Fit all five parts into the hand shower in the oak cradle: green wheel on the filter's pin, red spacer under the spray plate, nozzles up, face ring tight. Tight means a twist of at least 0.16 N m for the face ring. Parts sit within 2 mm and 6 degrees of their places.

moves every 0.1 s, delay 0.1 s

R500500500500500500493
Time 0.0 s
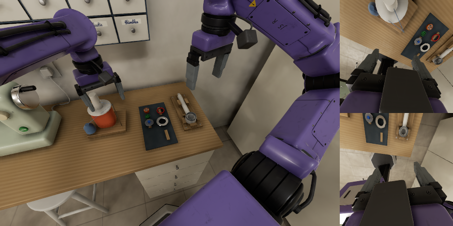C549 R525558332500600500582500557094e596544314 L446582333500600500582500557094e438524249

R495504503
R488510508500500500493
R478521515
R467530523500501500494
R460537528
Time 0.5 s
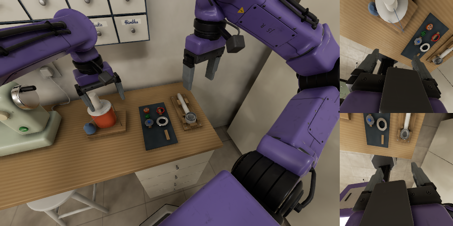C549 R521562335500600500582500557074e594544316 L446582333500600500582500557094e438524249

R456540531500501500493
R456541531e469506525
R456541531501500501493
R456541531
R456541532501500501494
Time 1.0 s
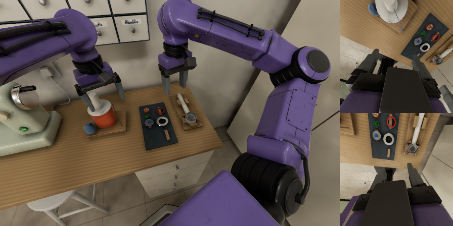C549 R503579348501600499583500557060e582546326 L446582333500600500582500557094e439524249

R456541532
R456540531501501501493e459511519
R455541531e458514518
R456541531501501501493e456516516
R457543530e457517513
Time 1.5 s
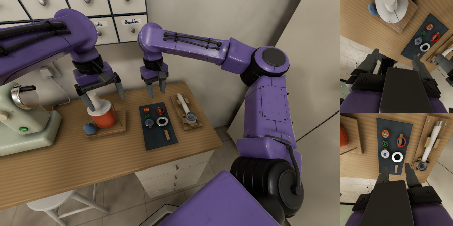C549 R484596361501600499583500556040e565549335 L446582333500600500582500557094e439524249

R459545529e456520511
R465546525e461522509
R473544519
R483538512
R492529506
